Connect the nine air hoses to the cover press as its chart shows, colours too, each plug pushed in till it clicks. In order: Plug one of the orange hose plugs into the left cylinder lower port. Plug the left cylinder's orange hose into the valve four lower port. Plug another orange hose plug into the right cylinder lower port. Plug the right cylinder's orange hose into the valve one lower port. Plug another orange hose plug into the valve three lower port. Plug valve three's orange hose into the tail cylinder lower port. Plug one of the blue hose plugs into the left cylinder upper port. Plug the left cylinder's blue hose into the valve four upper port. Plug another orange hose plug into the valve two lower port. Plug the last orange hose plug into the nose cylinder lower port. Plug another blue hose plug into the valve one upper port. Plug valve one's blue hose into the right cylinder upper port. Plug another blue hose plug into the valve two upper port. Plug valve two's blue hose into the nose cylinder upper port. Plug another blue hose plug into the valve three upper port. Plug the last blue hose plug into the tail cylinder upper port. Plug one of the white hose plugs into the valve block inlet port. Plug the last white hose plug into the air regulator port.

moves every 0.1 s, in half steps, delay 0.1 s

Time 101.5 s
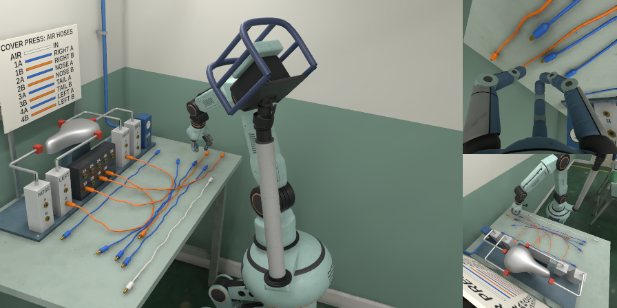C527 R486717679502592539400504497018t500466646i508503647m493504646e529620590

R564510567498536498500
R562510565498534500500
R554510553500528500500
R544510544500520498500
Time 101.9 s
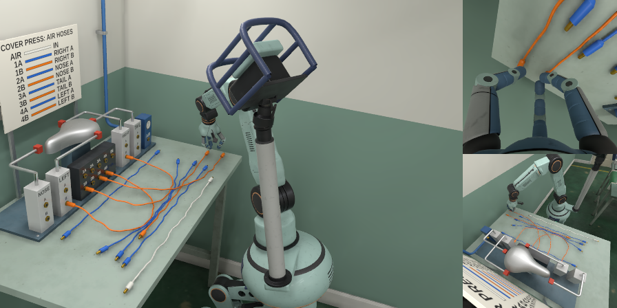C527 R500719694513593535403504523018t500466646i508503647m493504646e526623600

R530506529500510498500
R519504517
R509502508
hold
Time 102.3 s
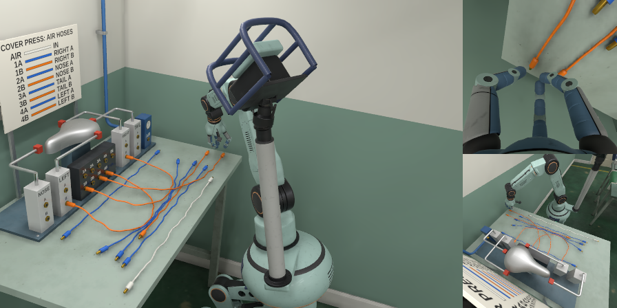C527 R506721699516593534405505530018t500466646i508503647m493504646e526625605

hold
hold
hold
R504510511
R509522520500498500500
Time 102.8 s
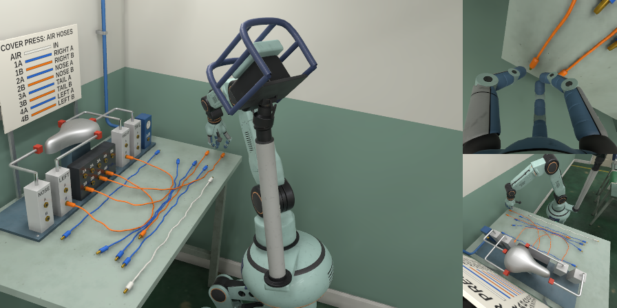C527 R506721700516593534405505530018t500466646i508503647m493504646e526625605

R510542524
R509556520500498500500
R506556511500498500500
R501544504
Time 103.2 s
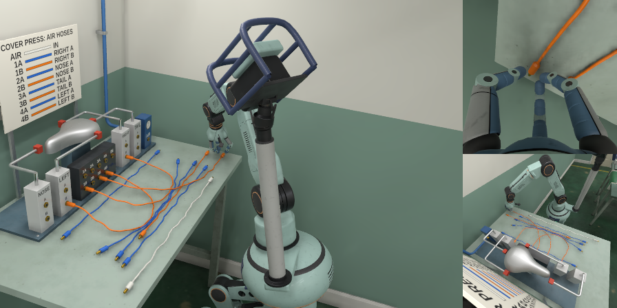C527 R508731704516593534404506528018t500466646i508503647m493504646e524629611

R500526500
R500516500
Ri500502500
Ri502503502m501500500
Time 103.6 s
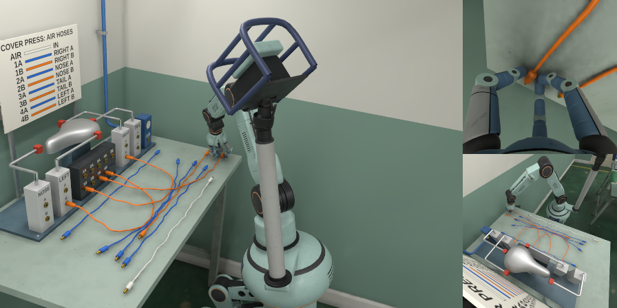C527 R508736704515593535404505528016t500466646i505502645m492504647e523630614

R502504500i505505504
Ri507507506
Ri508507505
Ri510508506
Ri513510506
Ri514510507
Rt500505500i499499501m506497499
R500508500
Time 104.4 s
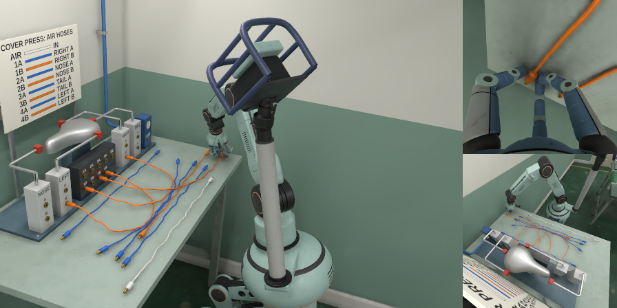C527 R508735704515593535404505528017t500466646i505503646m491505647e523630614

hold
Rt500505500
Rt500505500m505499498
Rt500505500
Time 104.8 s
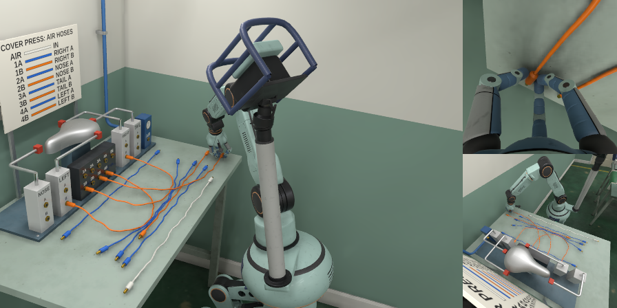C527 R508736704515593535404505528012t500471646i503501645m492503648e523630614

Rt500504498i495498497m511495494
Rt500514494i483490487m524488484
Rt500524488i473484475m534482471
Rt500525487i470484472m536482467
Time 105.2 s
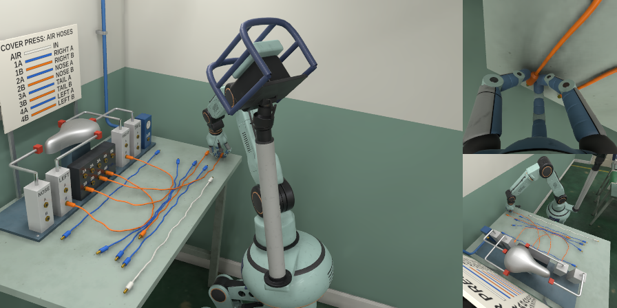C527 R508736705515593535404505528008t500475646i503500645m493502648e523630614

Rt500525487
hold
hold
R502492500
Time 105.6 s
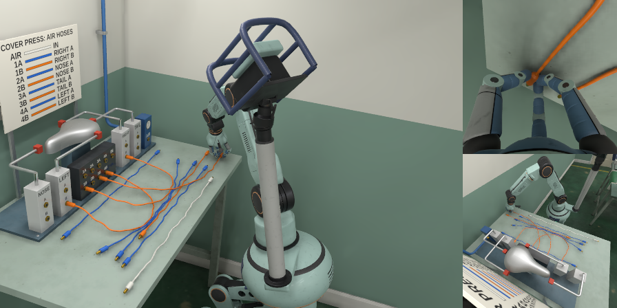C527 R508736705515592535404505528006t500476645i502500644m493501647e523630614

R500478500500498500500
R488464500500488500500t500522489i473485476m533484471
R476458498500478500500t500516493i479489483m528487479
R460454496500470502500
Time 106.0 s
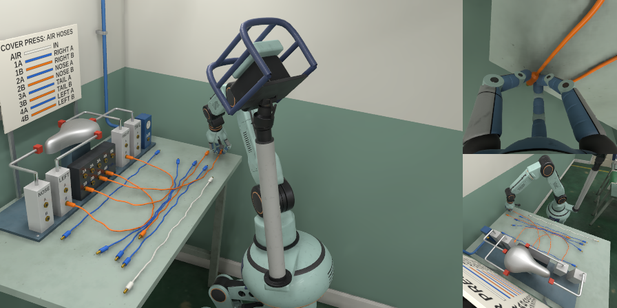C527 R506730705513593536403505522006t500476645i502500645m493501647e524629612

R449450492500466502500
R443452487500464502500
R440458482498462502500
R436464479498462502500
